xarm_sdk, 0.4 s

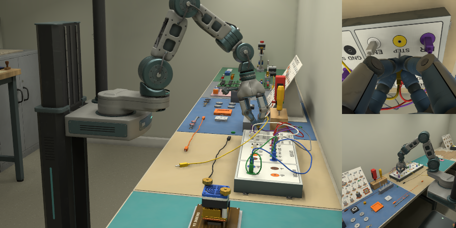R 594 66 99, 24 -13 -96, 78 62 11, 3, tips 0 -6 158, 10 0 160, 0 17 157, -18 0 156. Base. Camera 617 -1551 525, -21 95 -24, 98 22 1
arm.set_servo_cartesian([593.7, 65.6, 99.2, 173.4, 14.4, 126.7])
arm.set_gripper_position(16)
arm.move_thumb(0.0, -5.5, 158.4)
arm.move_index(10.5, 0.0, 159.7)
arm.move_middle(0.0, 16.5, 156.5)
arm.move_ring(-17.9, 0.0, 156.4)
base.move(0.0, 0.0, 0.0)

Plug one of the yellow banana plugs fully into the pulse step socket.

arm.set_servo_cartesian([589.8, 62.9, 100.0, 167.0, 12.5, 133.6])
arm.set_gripper_position(0)
arm.move_thumb(0.0, 11.5, 147.4)
arm.move_index(-16.5, 0.0, 141.7)
arm.move_middle(0.0, -4.5, 144.5)
arm.move_ring(2.1, 0.0, 145.4)
